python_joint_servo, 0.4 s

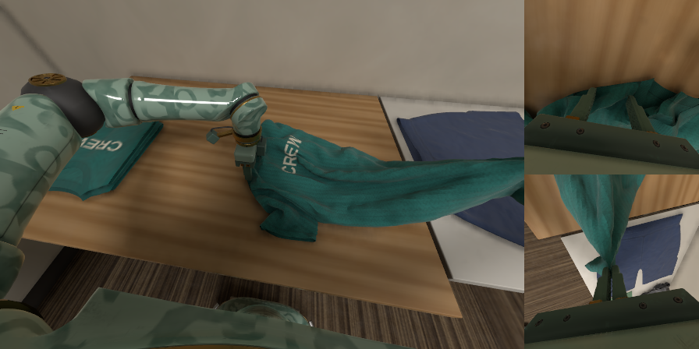R joints 158 75 -117 129 -136 134 -94, 413 -388 259, 25 -29 -93, 97 7 24, 4. L joints 99 27 -98 98 -124 97 133, 511 95 20, 0 0 -100, 100 0 0, 54. Torso joints 224. Base. Head 9 54. Camera 189 11 447, 58 9 -81, 15 -99 0
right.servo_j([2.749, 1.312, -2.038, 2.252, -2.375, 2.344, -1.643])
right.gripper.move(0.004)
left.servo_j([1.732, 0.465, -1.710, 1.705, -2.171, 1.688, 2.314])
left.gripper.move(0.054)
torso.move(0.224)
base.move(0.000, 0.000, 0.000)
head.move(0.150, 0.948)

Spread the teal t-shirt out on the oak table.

right.servo_j([2.750, 1.311, -2.039, 2.252, -2.375, 2.345, -1.645])
right.gripper.move(0.000)
left.servo_j([1.720, 0.463, -1.713, 1.701, -2.178, 1.679, 2.318])
